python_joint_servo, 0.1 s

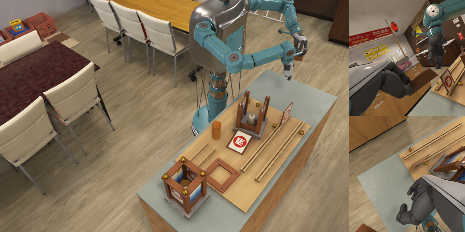R joints 83 21 -71 77 84 -85 127, 539 -20 1081, -13 80 -59, 26 -55 -79, 18, tips 17 24 106, 17 70 108, 6 44 75. L joints 66 58 -70 121 33 -33 62, 517 117 1109, 33 -47 -82, -80 32 -51, 0, tips 14 -35 124, 21 -49 125, 5 -52 125. Torso joints 380. Base. Camera 973 -1358 2101, -52 45 -73, 73 68 -10
right.servo_j([1.440, 0.366, -1.244, 1.340, 1.465, -1.484, 2.213])
right.gripper.move(0.018)
right.move_thumb(0.017, 0.024, 0.106)
right.move_index(0.017, 0.070, 0.108)
right.move_middle(0.006, 0.044, 0.075)
left.servo_j([1.152, 1.008, -1.225, 2.110, 0.575, -0.570, 1.088])
left.gripper.move(0.000)
left.move_thumb(0.014, -0.035, 0.124)
left.move_index(0.021, -0.049, 0.125)
left.move_middle(0.005, -0.052, 0.125)
torso.move(0.380)
base.move(0.000, 0.000, 0.000)

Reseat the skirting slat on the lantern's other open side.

right.servo_j([1.440, 0.365, -1.244, 1.340, 1.464, -1.484, 2.214])
right.move_thumb(0.017, 0.024, 0.107)
right.move_index(0.016, 0.070, 0.108)
left.servo_j([1.154, 1.007, -1.226, 2.108, 0.578, -0.569, 1.086])
left.move_thumb(0.019, -0.057, 0.116)
left.move_index(0.020, -0.041, 0.122)
left.move_middle(0.004, -0.045, 0.122)
